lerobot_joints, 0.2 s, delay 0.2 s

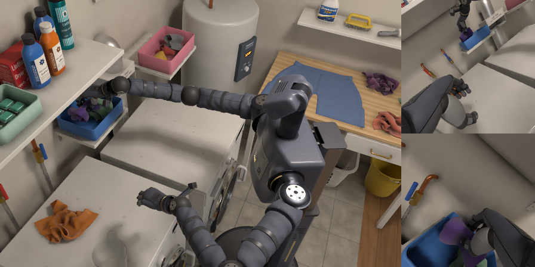R joints 78 30 -48 53 29 -58 29, 817 -358 1152, 36 -12 -93, 90 -21 38, 17, tips 18 33 124, 21 65 126, 4 64 125, -13 60 122, -28 61 109. L joints 90 49 -102 118 48 -34 53, 527 62 1022, 16 -25 -96, -74 61 -28, 45, tips 15 -17 124, 21 -77 125, 4 -77 125, -13 -78 122, -28 -79 109. Torso joints 741. Base. Camera 479 872 2224, -10 -70 -71, -99 8 6
{"right_j1.pos": 78.0, "right_j2.pos": 30.1, "right_j3.pos": -48.0, "right_j4.pos": 53.2, "right_j5.pos": 29.5, "right_j6.pos": -58.4, "right_j7.pos": 29.5, "right_grip.pos": 18, "right_thumb_x.pos": 18.4, "right_thumb_y.pos": 32.7, "right_thumb_z.pos": 123.7, "right_index_x.pos": 21.0, "right_index_y.pos": 65.0, "right_index_z.pos": 125.7, "right_middle_x.pos": 3.7, "right_middle_y.pos": 64.0, "right_middle_z.pos": 125.1, "right_ring_x.pos": -13.1, "right_ring_y.pos": 59.8, "right_ring_z.pos": 122.1, "right_little_x.pos": -27.5, "right_little_y.pos": 60.5, "right_little_z.pos": 109.3, "left_j1.pos": 90.0, "left_j2.pos": 49.2, "left_j3.pos": -102.1, "left_j4.pos": 117.6, "left_j5.pos": 47.6, "left_j6.pos": -34.0, "left_j7.pos": 52.9, "left_grip.pos": 47, "left_thumb_x.pos": 14.9, "left_thumb_y.pos": -17.0, "left_thumb_z.pos": 123.9, "left_index_x.pos": 21.1, "left_index_y.pos": -77.0, "left_index_z.pos": 125.2, "left_middle_x.pos": 3.6, "left_middle_y.pos": -77.0, "left_middle_z.pos": 125.0, "left_ring_x.pos": -12.6, "left_ring_y.pos": -77.6, "left_ring_z.pos": 121.6, "left_little_x.pos": -27.8, "left_little_y.pos": -79.5, "left_little_z.pos": 109.5, "t1.pos": 741.4, "forward.pos": 0.0, "left.pos": 0.0, "turn_left.pos": 0.0}

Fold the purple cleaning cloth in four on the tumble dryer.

{"right_j1.pos": 71.4, "right_j2.pos": 39.3, "right_j3.pos": -45.3, "right_j4.pos": 78.0, "right_j5.pos": 23.4, "right_j6.pos": -62.6, "right_j7.pos": 40.5, "right_grip.pos": 2, "right_thumb_x.pos": 16.3, "right_thumb_y.pos": 43.5, "right_thumb_z.pos": 120.9, "right_index_x.pos": 20.8, "right_index_y.pos": 56.6, "right_index_z.pos": 123.3, "right_middle_x.pos": 3.8, "right_middle_y.pos": 60.9, "right_middle_z.pos": 123.9, "right_ring_x.pos": -13.0, "right_ring_y.pos": 58.4, "right_ring_z.pos": 121.6, "right_little_x.pos": -27.6, "right_little_y.pos": 60.5, "right_little_z.pos": 109.3, "left_j1.pos": 90.0, "left_j2.pos": 49.2, "left_j3.pos": -102.1, "left_j4.pos": 117.6, "left_j5.pos": 47.6, "left_j6.pos": -34.0, "left_j7.pos": 52.9, "left_grip.pos": 47, "left_thumb_x.pos": 15.0, "left_thumb_y.pos": -16.8, "left_thumb_z.pos": 123.9, "left_index_x.pos": 21.0, "left_index_y.pos": -76.4, "left_index_z.pos": 125.2, "left_middle_x.pos": 3.6, "left_middle_y.pos": -76.7, "left_middle_z.pos": 124.9, "left_ring_x.pos": -12.6, "left_ring_y.pos": -77.8, "left_ring_z.pos": 121.7, "left_little_x.pos": -27.7, "left_little_y.pos": -78.9, "left_little_z.pos": 109.4, "t1.pos": 741.3, "forward.pos": 0.0, "left.pos": 0.0, "turn_left.pos": 0.0}
